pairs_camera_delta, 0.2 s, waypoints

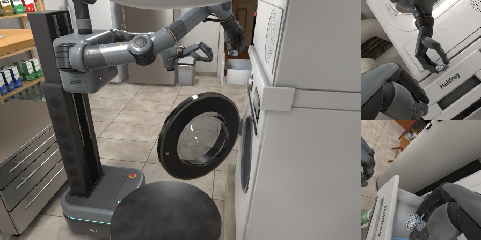R 239 -311 1117, 16 93 34, 62 -36 70, 23, tips 17 25 123, 25 64 125, 6 65 125, -14 57 121. L 145 -305 1233, 83 56 7, -51 69 52, 0, tips 16 -40 122, 24 -52 125, 6 -50 124, -13 -51 121. Camera 1365, 0 -88 -47

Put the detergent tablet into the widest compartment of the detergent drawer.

R: position x=+10 y=-11 z=+23 rotation rx=+0.0 ry=-0.2 rz=-0.7 grip=-14 thumb thumb_x=+1 thumb_y=+13 thumb_z=-3 index index_x=-1 index_y=-8 index_z=-2 middle middle_x=+0 middle_y=-6 middle_z=-2 ring ring_x=+0 ring_y=+0 ring_z=+0 | L: position x=+0 y=+0 z=+0 rotation rx=+0.0 ry=+0.1 rz=+0.0 grip=+1 thumb thumb_x=+1 thumb_y=-2 thumb_z=+0 index index_x=+0 index_y=+1 index_z=-1 middle middle_x=+0 middle_y=+0 middle_z=+0 ring ring_x=+0 ring_y=+0 ring_z=+0
